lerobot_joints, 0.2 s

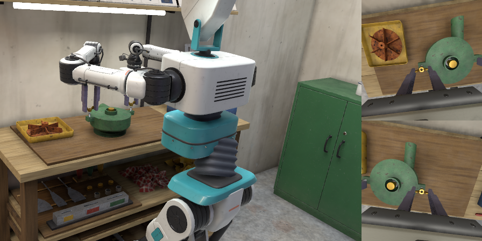R joints 85 16 -78 74 -98 99 62, 532 -67 141, 0 0 -100, -9 -100 0, 42. L joints 89 27 -84 76 -92 95 45, 544 149 141, 0 0 -100, -8 -100 0, 42. Torso joints 317. Base. Camera -802 1047 708, 63 -70 -34, -71 -70 12
{"right_j1.pos": 84.5, "right_j2.pos": 15.7, "right_j3.pos": -77.8, "right_j4.pos": 73.7, "right_j5.pos": -98.0, "right_j6.pos": 98.5, "right_j7.pos": 61.7, "right_grip.pos": 33, "left_j1.pos": 88.6, "left_j2.pos": 26.8, "left_j3.pos": -84.4, "left_j4.pos": 76.4, "left_j5.pos": -92.1, "left_j6.pos": 94.6, "left_j7.pos": 44.9, "left_grip.pos": 33, "t1.pos": 317.3, "forward.pos": 0.0, "left.pos": 0.0, "turn_left.pos": 0.0}

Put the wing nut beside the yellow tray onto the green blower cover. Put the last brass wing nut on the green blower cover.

{"right_j1.pos": 83.3, "right_j2.pos": 15.8, "right_j3.pos": -78.5, "right_j4.pos": 73.8, "right_j5.pos": -98.8, "right_j6.pos": 97.3, "right_j7.pos": 61.7, "right_grip.pos": 26, "left_j1.pos": 87.3, "left_j2.pos": 26.9, "left_j3.pos": -85.0, "left_j4.pos": 76.5, "left_j5.pos": -93.0, "left_j6.pos": 93.1, "left_j7.pos": 44.9, "left_grip.pos": 25, "t1.pos": 317.4, "forward.pos": -0.2, "left.pos": 0.0, "turn_left.pos": 0.0}
